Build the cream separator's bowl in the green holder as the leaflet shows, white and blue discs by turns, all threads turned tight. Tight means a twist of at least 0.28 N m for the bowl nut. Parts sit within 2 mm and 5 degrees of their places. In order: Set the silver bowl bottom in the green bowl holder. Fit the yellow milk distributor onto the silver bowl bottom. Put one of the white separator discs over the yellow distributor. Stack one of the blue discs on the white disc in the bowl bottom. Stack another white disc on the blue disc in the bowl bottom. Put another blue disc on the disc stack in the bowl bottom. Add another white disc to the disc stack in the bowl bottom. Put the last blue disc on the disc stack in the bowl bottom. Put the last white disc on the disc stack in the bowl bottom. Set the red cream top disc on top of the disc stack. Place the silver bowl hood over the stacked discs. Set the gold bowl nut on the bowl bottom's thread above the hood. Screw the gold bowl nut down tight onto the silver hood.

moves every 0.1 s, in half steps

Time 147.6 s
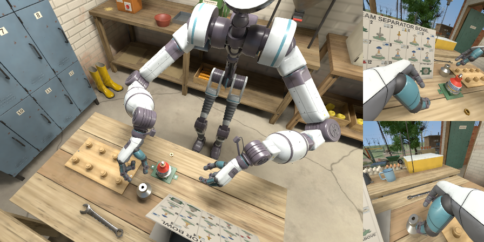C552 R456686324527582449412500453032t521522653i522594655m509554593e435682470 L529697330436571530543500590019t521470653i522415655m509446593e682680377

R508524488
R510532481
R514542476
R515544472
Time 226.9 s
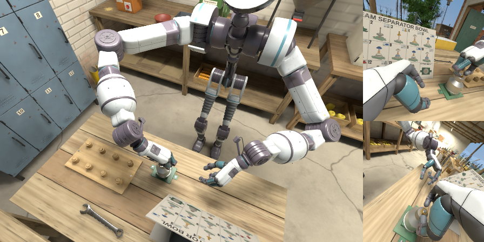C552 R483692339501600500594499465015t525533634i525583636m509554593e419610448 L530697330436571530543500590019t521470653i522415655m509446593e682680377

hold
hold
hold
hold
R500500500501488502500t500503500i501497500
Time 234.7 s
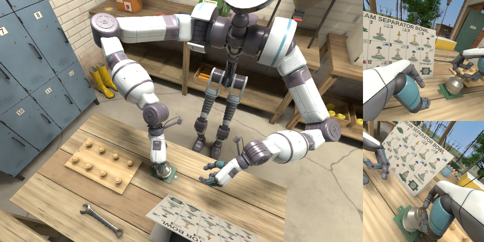C552 R482692340500600501496501400003t524542633i527575636m509555584e417595453 L529697330436571530543500590019t521470653i522415655m509446593e682680378

R500502500500508500500t502516492i502485492m500500498
R498502501500512500500
R498502501500510500500t503517492i503484491m500500499
R500502500500506500500
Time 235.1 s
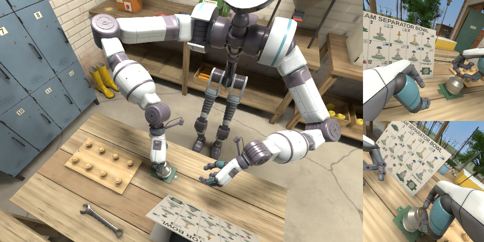C552 R482692340500600500489500401003t524542633i526575636m509555582e418596453 L530697330436571530543500590019t521470653i522415655m509446593e682680378

Rt503518491i503483490m500500499
hold
Rt504519490i504482489m500500499
hold
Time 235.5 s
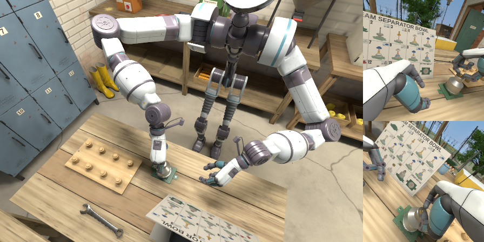C552 R482692340500600500489501401003t524542633i528575636m509555581e418596452 L529697330436571530543500590019t521470653i522415655m509446593e682680378

R498500501498504501500t504520490i504481489m500501499
R500502500500508500500
R503502500500510500500t503520489i501480488
R503502500500510500500
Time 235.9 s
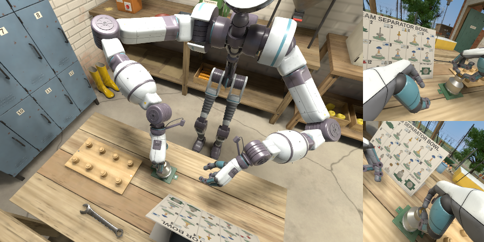C552 R482692340500600500483500401003t524542633i528575636m509556580e418597452 L530697330436571530543500590019t521470653i522415655m509446593e682680378

R502502499500508500500t503521488i502479487m500500499
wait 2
Rt502516492i503484492
Rt501505498i501495498
Rt500499500i500501500
hold
Rt500499500i500502500
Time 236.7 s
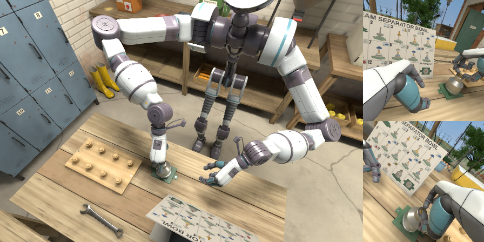C552 R482693340500600500481500402004t524541633i527576636m509556579e418597452 L530697330436571530543500590019t521470653i522415655m509446593e682680378

Rt500498500
R500500500t500496500i499504500
Rt500492500i499506500m500499505
Ri499505499m500500507
Rt500496500m500500507
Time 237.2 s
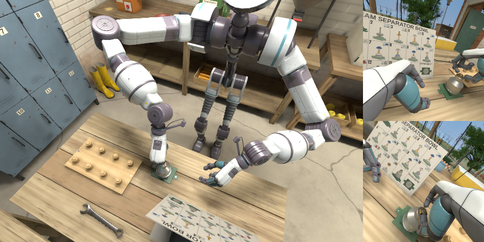C552 R482693340500600500481500402014t524534633i526582636m509555584e418597452 L529697330436571530543500590019t521470653i522415655m509446593e682680378

Rm500500507
Rm500499506
Rt500501500
Rm499500503
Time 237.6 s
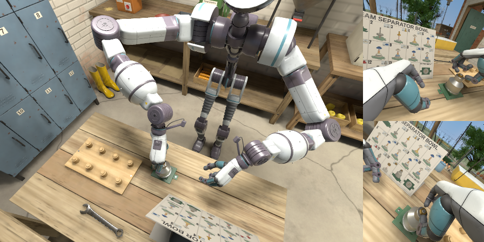C552 R482693340500600500481500402015t524534633i526583635m509554592e418597452 L529697330436571530543500590019t521470653i522415655m509446593e682680378

hold
Rm500500501
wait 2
R501500502500496500500
R503500500500494500500
hold
